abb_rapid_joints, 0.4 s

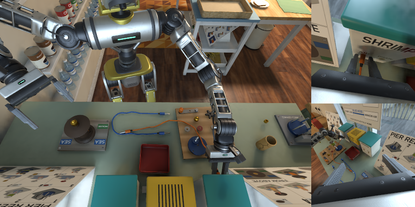R joints 35 124 -28 134 140 -28 153, 382 -282 328, 67 47 -57, 57 -82 0, 110. L joints 54 27 -42 65 -135 58 6, 680 225 71, 63 -17 -76, -26 -96 0, 29. Torso joints 454. Base. Camera 691 -63 742, -51 18 -84, 29 96 3
T_ROB_R: MoveAbsJ [35.5,124.0,-27.7,133.6,140.1,-27.6,153.4], vmax, fine, tool0;
T_ROB_R: g_MoveTo 110.0;
T_ROB_L: MoveAbsJ [53.6,27.4,-42.3,65.1,-135.4,58.4,6.2], vmax, fine, tool0;
T_ROB_L: g_MoveTo 29.3;
Set_torso [454.4];
Set_base [0.0,0.0,0.0];

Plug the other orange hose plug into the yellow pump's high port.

T_ROB_R: MoveAbsJ [35.4,124.0,-27.9,133.7,140.0,-27.4,153.4], vmax, fine, tool0;
T_ROB_L: MoveAbsJ [50.6,34.1,-38.7,85.0,-135.5,69.9,13.4], vmax, fine, tool0;
Set_torso [455.2];
Set_base [-0.1,0.0,0.0];
